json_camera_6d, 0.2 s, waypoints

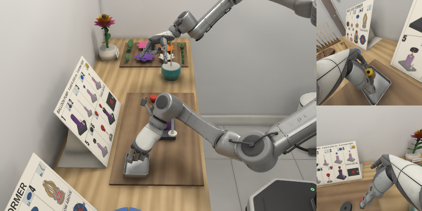R -24 -218 1509, -24 97 -7, -92 -21 33, 74, tips 9 -10 133, 17 112 134, 7 47 80, -11 43 71. L -86 187 1189, -29 69 67, 44 -52 73, 18, tips 16 -26 122, 18 -73 123, 7 -49 68, -11 -46 60. Base. Camera 906, -2 -82 -58
{"right": {"position": [-0.024, -0.218, 1.509], "rotation": [-0.306, -0.144, -0.941, -0.920, -0.209, 0.331], "gripper": 0.074, "thumb": [0.009, -0.010, 0.133], "index": [0.017, 0.112, 0.134], "middle": [0.007, 0.047, 0.080], "ring": [-0.011, 0.043, 0.071]}, "left": {"position": [-0.086, 0.187, 1.189], "rotation": [-0.850, -0.504, 0.153, 0.442, -0.524, 0.728], "gripper": 0.018, "thumb": [0.016, -0.026, 0.122], "index": [0.018, -0.073, 0.123], "middle": [0.007, -0.049, 0.068], "ring": [-0.011, -0.046, 0.060]}, "base": [0.000, 0.000, 0.000]}

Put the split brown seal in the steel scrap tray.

{"right": {"position": [-0.024, -0.218, 1.509], "rotation": [-0.306, -0.144, -0.941, -0.920, -0.209, 0.331], "gripper": 0.073, "thumb": [0.008, -0.010, 0.133], "index": [0.016, 0.112, 0.134], "middle": [0.006, 0.047, 0.080], "ring": [-0.011, 0.043, 0.071]}, "left": {"position": [-0.085, 0.193, 1.194], "rotation": [-0.850, -0.504, 0.154, 0.442, -0.523, 0.729], "gripper": 0.003, "thumb": [0.017, -0.038, 0.119], "index": [0.019, -0.061, 0.119], "middle": [0.007, -0.049, 0.068], "ring": [-0.011, -0.046, 0.061]}, "base": [0.000, 0.000, 0.000]}
